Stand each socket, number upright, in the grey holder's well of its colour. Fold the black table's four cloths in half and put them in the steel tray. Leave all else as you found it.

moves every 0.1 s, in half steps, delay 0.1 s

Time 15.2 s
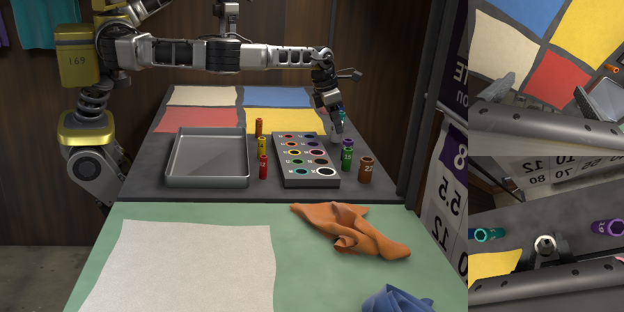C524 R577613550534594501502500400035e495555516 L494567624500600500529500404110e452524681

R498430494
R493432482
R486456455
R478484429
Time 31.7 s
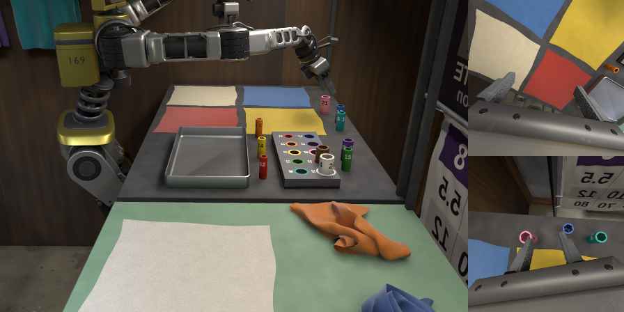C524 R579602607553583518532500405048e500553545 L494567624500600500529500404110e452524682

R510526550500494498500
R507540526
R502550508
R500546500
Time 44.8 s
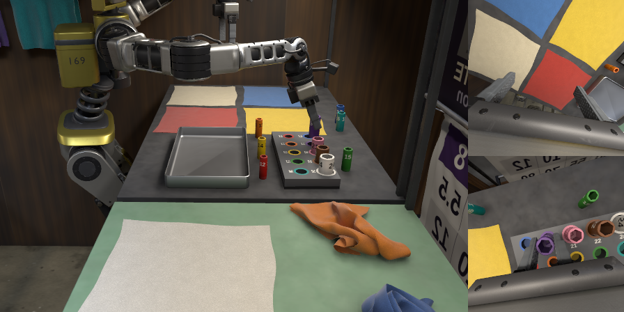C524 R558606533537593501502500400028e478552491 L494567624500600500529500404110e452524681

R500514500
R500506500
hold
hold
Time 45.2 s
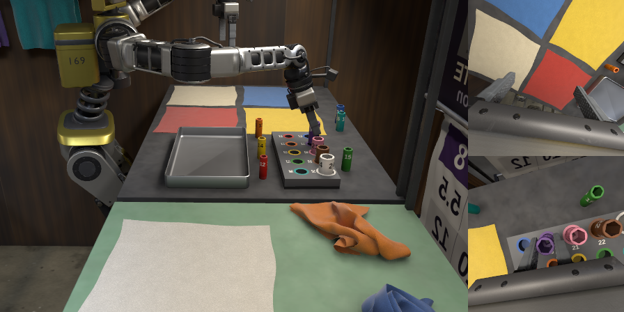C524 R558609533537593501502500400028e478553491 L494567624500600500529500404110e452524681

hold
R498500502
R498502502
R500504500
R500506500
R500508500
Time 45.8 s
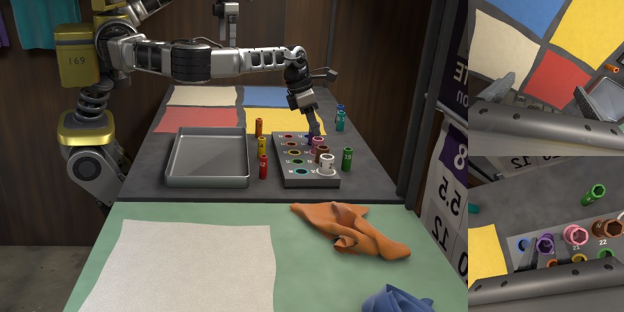C524 R558610533537593501502500400028e478554491 L494567624500600500529500404110e452524682

R500508500
R500508500
R498508500
R498508500
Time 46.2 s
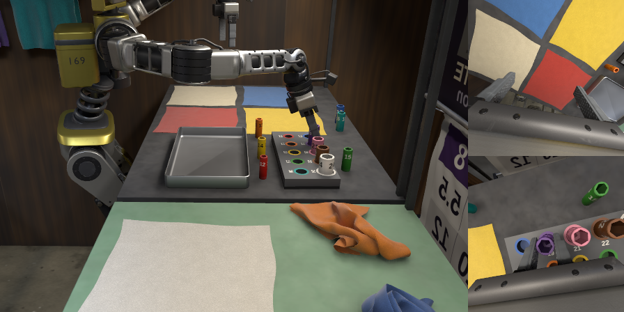C524 R558612533537593501502500400028e479554491 L494567624500600500529500404110e452524682

R500508500
R500510500
R500508500
R500506500
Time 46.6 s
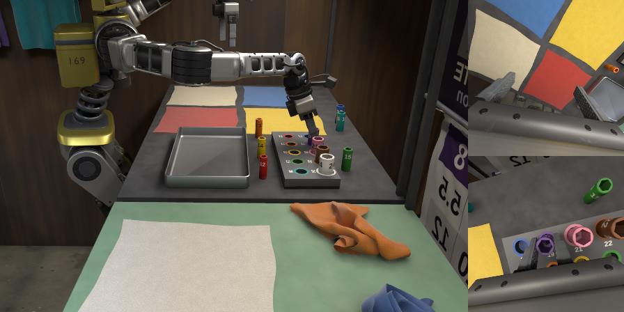C524 R558614533537593501502500400028e479555491 L494567624500600500529500404110e452524682

R500506500
R500504500
R500502500
R500502500
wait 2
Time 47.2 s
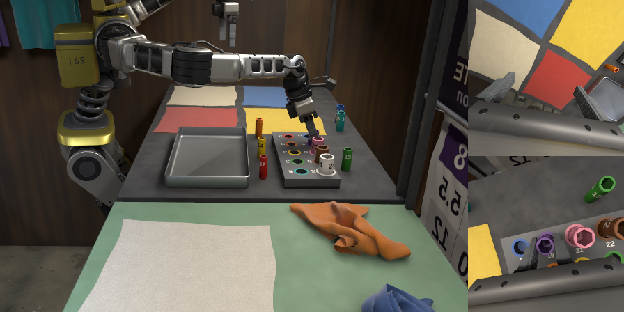C524 R558615533537593501502500400028e479555491 L494567624500600500529500404110e452524682

R500504500500500500510
R500504500500500500507
hold
hold
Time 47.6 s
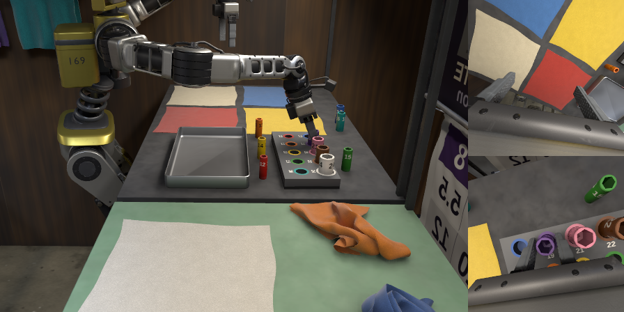C524 R558616533537593501502500400035e479556491 L494567624500600500529500404110e452524682

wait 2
R500486500
R500472500
R500458500
R502452504
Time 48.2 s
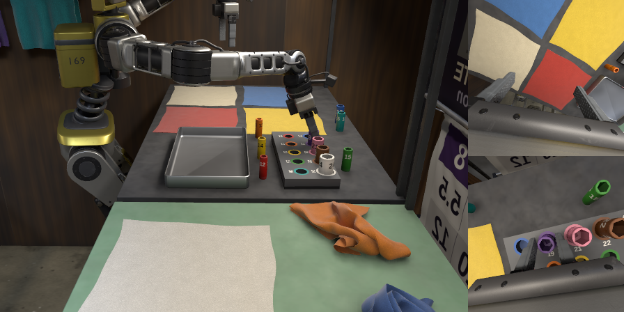C524 R558612533537593501502500400035e479555491 L494567624500600500529500404110e452524682

R511454521500498498500
R522466541500494496503e521480525
R531482559500492494500
R538492572502492492500
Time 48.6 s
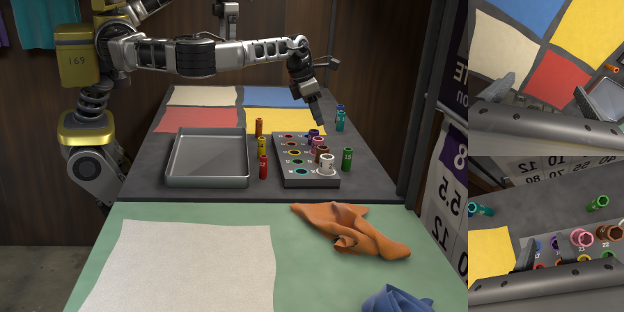C524 R561603539539592502505500400038e481551494 L494567624500600500529500404110e452524681

R540500578502492492500
R540500576502492492500
R540498576502490492500
R540498578502490492503
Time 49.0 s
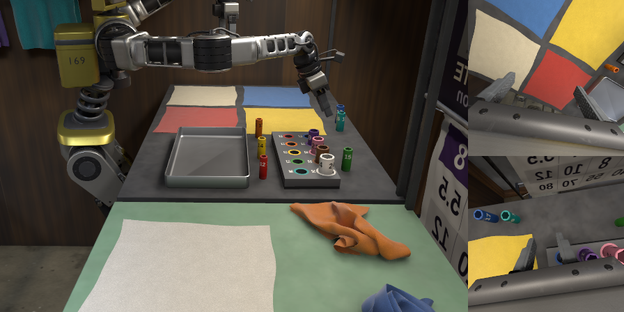C524 R570603556544590506511501401038e489551505 L494567624500600500529500404110e452524681

R540500578502492492500
R540500576500492492500
R540498576502490492500e524498571
R540498576502490492500
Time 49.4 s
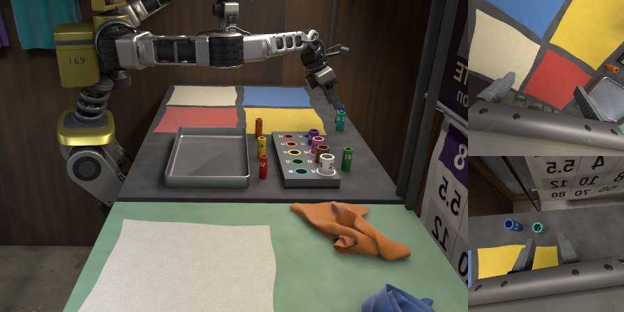C524 R578603574548587509518500402041e496552520 L494567624500600500529500404110e452524681

R540496576502492490500
R538500574502492492500
R531512561500492494503
R522524545500494494500
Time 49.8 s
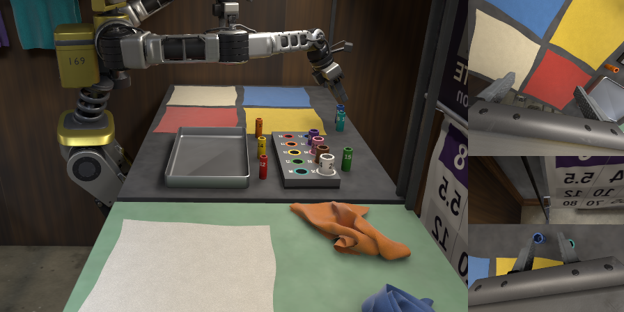C524 R587603590553584514525500403041e500554538 L494567624500600500529500404110e452524681

R513538523
R506544508
R502542500
R500534500
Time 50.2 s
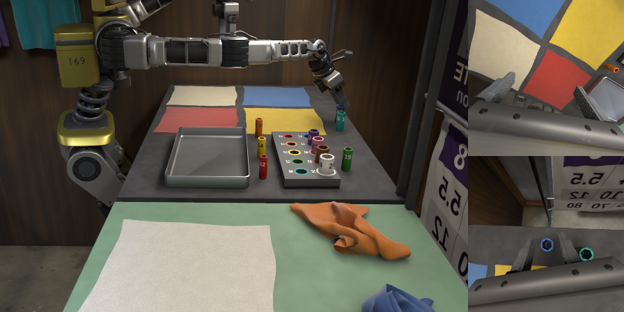C524 R589611595554583514526500404044e500559547 L494567624500600500529500404110e452524681

R500524500
R500516500
R500506500
hold
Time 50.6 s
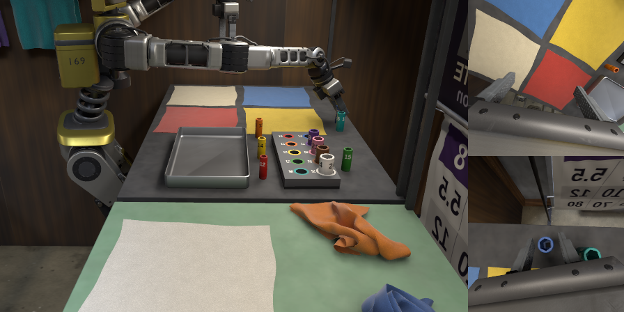C524 R589616595554583514526500404044e500562547 L494567624500600500529500404110e452524681

hold
hold
R500500500500500500460
R500500500500500500460
R500500500500500500461
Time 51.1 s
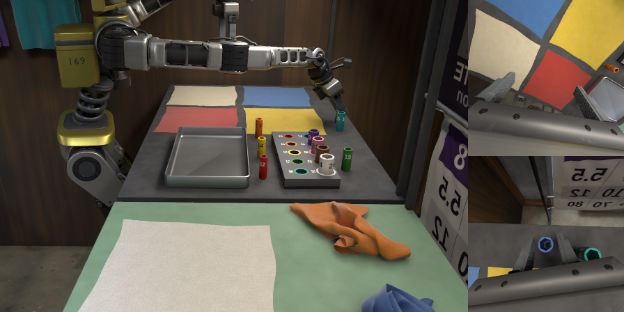C524 R589616595554583514526500404026e500562547 L494567624500600500529500404110e452524681

R500500500
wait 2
R500488500
R500474500
R500456500
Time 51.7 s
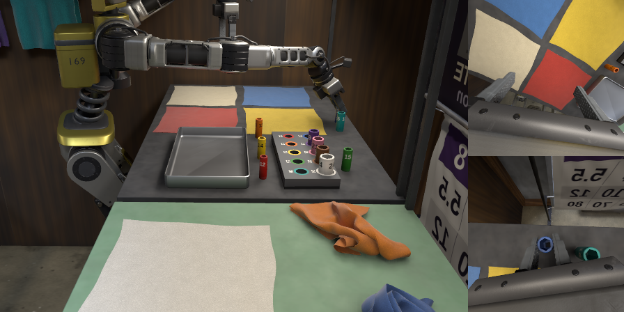C524 R589614595554583514526500404025e500562547 L494567624500600500529500404110e452524681

R498444500
R498434496e497460488
R493432488
R478452465500504500500
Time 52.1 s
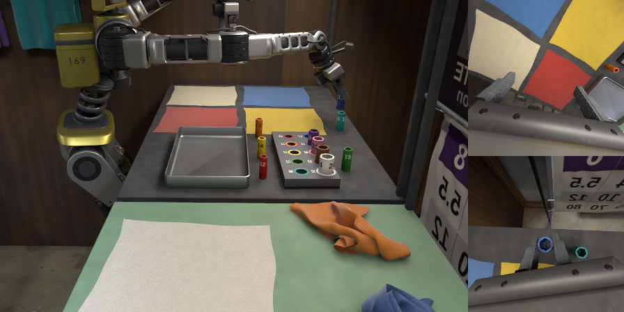C524 R589602594554583515526500404025e500555545 L494567624500600500529500404110e452524681

R463482444500508500500
R456496430500510500500
R452500428500510500500
R452500428500510500500
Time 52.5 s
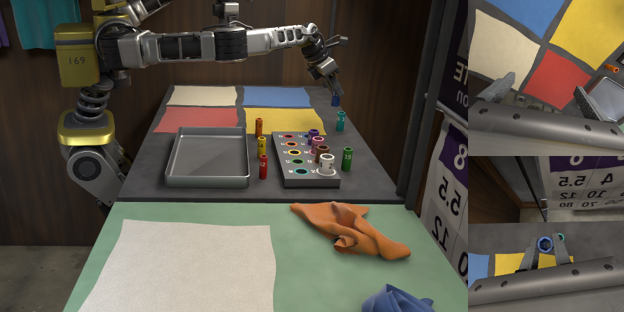C524 R581597582555583511521500402025e498550529 L494567624500600500529500404110e452524682

R452502428500512502500e468490419
R452502426500512502500e466490426
R452500428500510500500
R452500428500510500500
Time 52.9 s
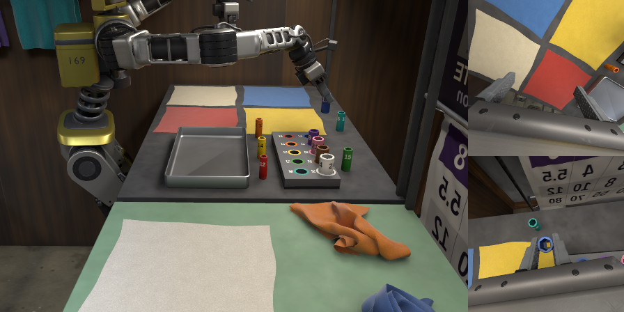C524 R570597566556583507512500401025e492549511 L494567624500600500529500404110e452524682

R454500428500510502500
R457502434500510502500
R463506444500508500500
R476520463500506500500
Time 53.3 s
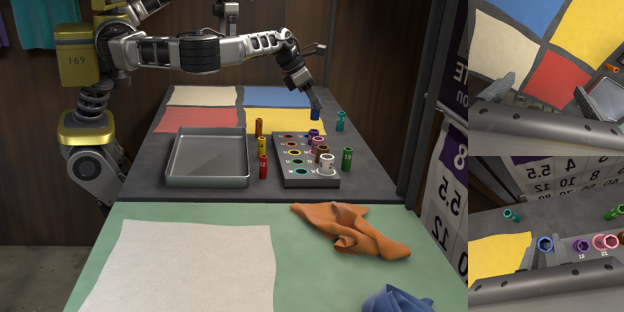C524 R560598550556583503505500400025e483550496 L494567624500600500529500404110e452524682

R489534483
R496538496
R498532500
R500522500
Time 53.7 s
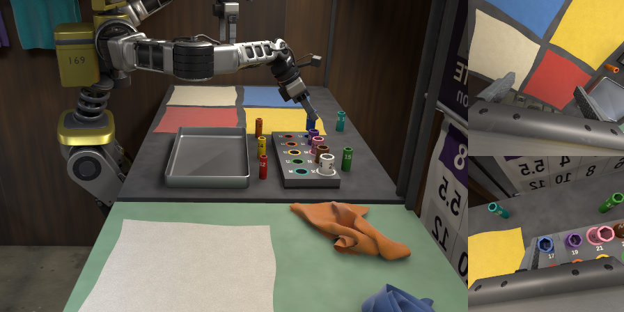C524 R558605547556583502503500400025e479552492 L494567624500600500529500404110e452524682

R500514500
hold
hold
hold
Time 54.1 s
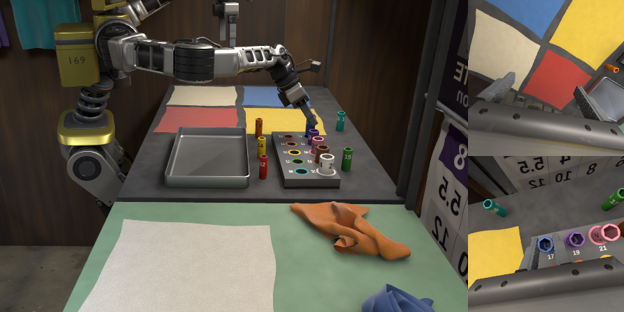C524 R558608547556583502503500400025e480554492 L494567624500600500529500404110e452524682

R500500500
R500502500
R498504502
R498506502
R500506500e500496500
R500508500e500496500
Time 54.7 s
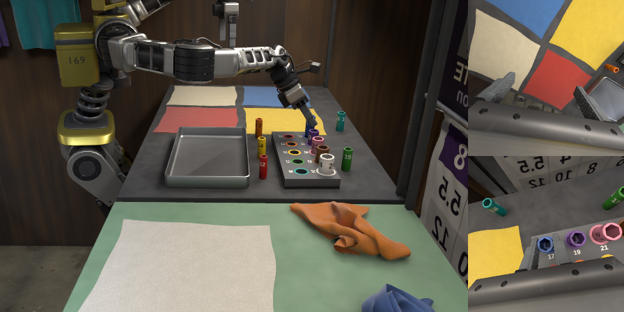C524 R558609547556583502503500400025e480554492 L494567624500600500529500404110e452524682

R500508500e500500500
R500508500e498502498
R500508500e500502500
R500508500e500502500
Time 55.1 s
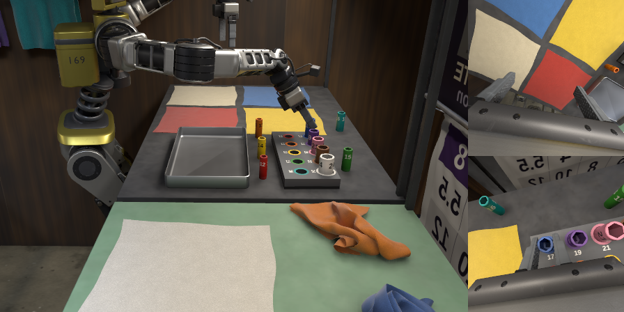C524 R558611547556583502503500400025e480554493 L494567624500600500529500404110e452524682

R500508500
R500510500
R500508500
R498506500
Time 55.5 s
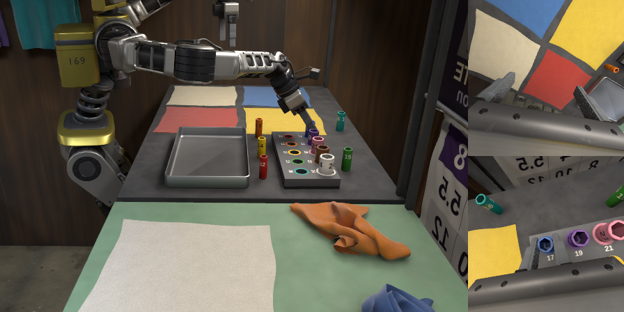C524 R558613547556583502503500400025e480554493 L494567624500600500529500404110e452524681

R498506500
R500506500
hold
hold
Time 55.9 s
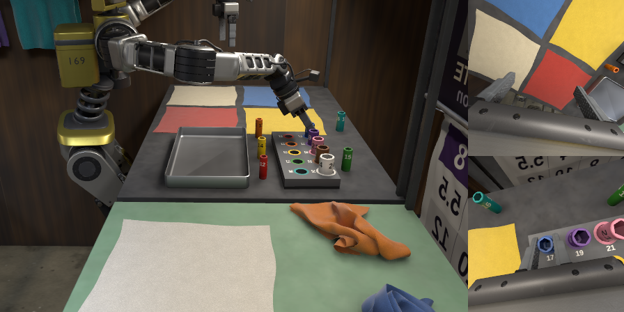C524 R558614547556583502503500400025e480555493 L494567624500600500529500404110e452524681

R500500500
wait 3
R500500500500500500510
R500500500500500500508
hold
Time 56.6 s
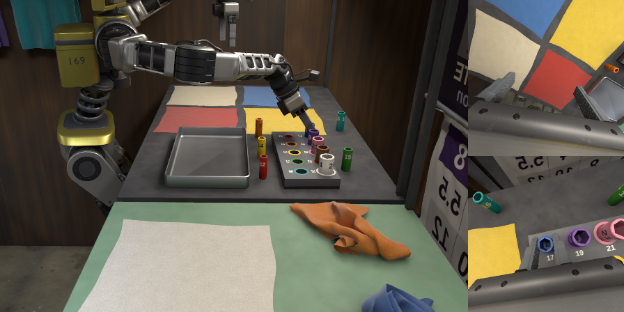C524 R558614547556583502503500400035e480555493 L494567624500600500529500404110e452524681

hold
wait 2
R500490500
R500476500
R502458500
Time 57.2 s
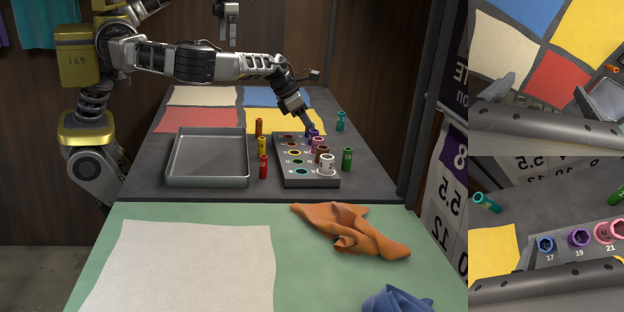C524 R558613547556583502503500400033e480555493 L494567624500600500529500404110e452524681

R504448504
R519456519500498502500
R536470538500498504503
R551486554498498506500
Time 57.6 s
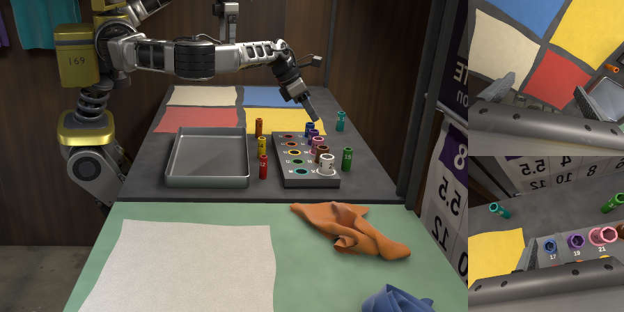C524 R560603549555583502504500400033e481552494 L494567624500600500529500404110e452524681

R559496563498496508500e552488578
R561500565498496508500e550490588
R561500565500496506505
R559502565500496506500
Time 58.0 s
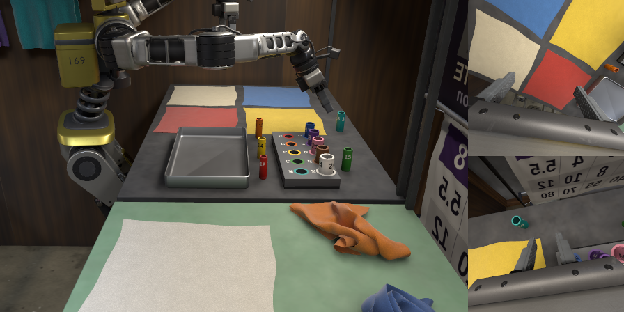C524 R572602562550586503506499400036e492550511 L494567624500600500529500404110e452524681

R559504563500496506500
R549516550500496504500
R534530534498498502500
R517544517
